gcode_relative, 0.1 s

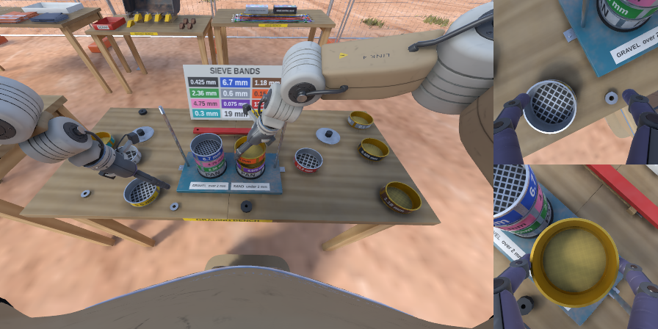R 473 -6 130, 30 26 -92, 65 -76 0, 101, tips 0 -60 147, 0 57 147. L 366 313 107, 27 -13 -95, -43 -90 0, 121, tips 0 69 146, 0 -68 147. Base. Camera 99 3 543, 59 1 -80, 2 -100 0

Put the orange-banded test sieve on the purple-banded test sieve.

T1 G91 G1 X0.0 Y0.0 Z0.0 A0.0 B0.0 C0.0 S86.0
T2 G91 G1 X-2.1 Y15.0 Z-8.2 A0.1 B0.2 C1.1 S120.1
